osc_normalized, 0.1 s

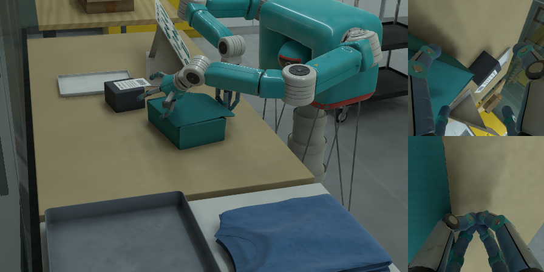R 372 15 847, 4 1 -100, -73 68 -2, 0, tips 0 -6 123, 5 0 123, 0 6 123, -5 0 123. L 617 -3 922, 28 -73 -62, 96 19 20, 119, tips 0 66 123, 64 0 124, 0 -66 123, -66 0 123. Base. Camera 1276 1531 1629, -42 -79 -45, -89 46 2

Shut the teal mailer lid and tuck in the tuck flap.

[0.019, -0.001, -0.020, -0.002, -0.051, -0.007, 1.00, 0.000, 0.000, 0.000, 0.000, 0.000, 0.000, 0.000, 0.000, 0.000, 0.000, 0.000, 0.000, 0.000, 0.000, 0.000, 0.000, 0.000, 0.000, -0.90, 0.000, 0.000, 0.000, 0.000, 0.000, 0.000, 0.000, 0.000, 0.000, 0.000, 0.000, 0.000, 0.000, 0.000, 0.000]
